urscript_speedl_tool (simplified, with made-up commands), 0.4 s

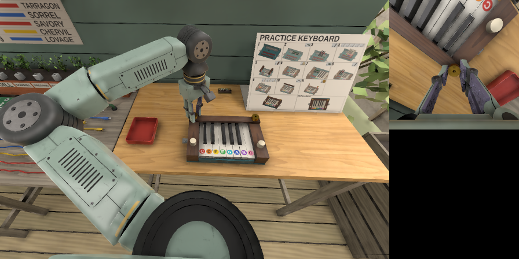R -1 414 404, 0 100 0, -78 0 -62, 25. Base. Camera 495, 0 78 62, 100 0 0

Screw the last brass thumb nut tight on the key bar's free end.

speedl(in_tool([0.002, 0.001, 0.001, 0.00, 0.00, 2.25]), a=5)
rq_move(254)
set_base([0.000, 0.000, 0.000])
